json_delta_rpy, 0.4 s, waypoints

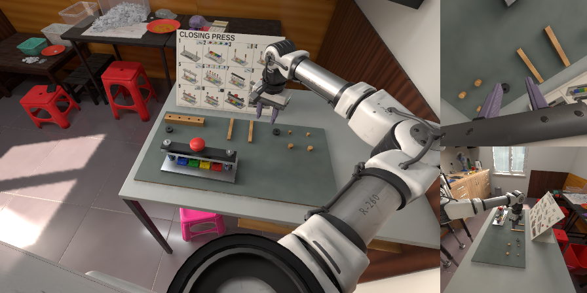R 794 23 915, 0 0 -100, 29 96 0, 42. Base. Camera 243 22 1414, 60 18 -78, 29 -96 0

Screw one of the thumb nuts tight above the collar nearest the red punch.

{"arm": {"position": {"x": 36.3, "y": -51.3, "z": -40.5}, "rotation": {"roll": -0.1, "pitch": 0.0, "yaw": 12.3}}, "base": {"forward": 0.0, "left": 0.1, "turn_left": 0.0}}
